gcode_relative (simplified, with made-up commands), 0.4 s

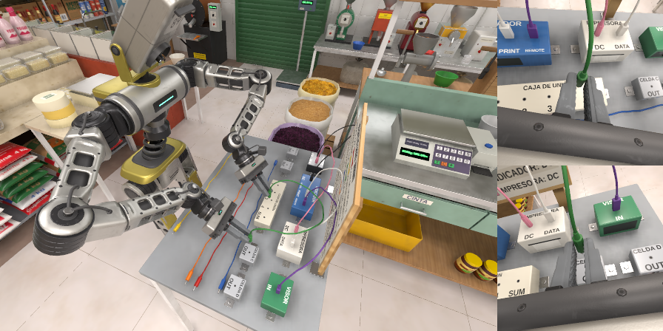R 501 -220 123, 87 0 -49, 0 -100 0, 12. L 501 -36 128, 72 -22 -66, -28 -96 0, 11. Base. Camera 638 -545 747, -28 67 -69, 92 39 1

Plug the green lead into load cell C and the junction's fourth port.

T1 G91 G1 X0.3 Y-0.2 Z-43.5 A0.0 B0.0 C0.0 S0.0
T2 G91 G1 X0.2 Y0.2 Z-38.9 A0.0 B0.0 C0.0 S0.0
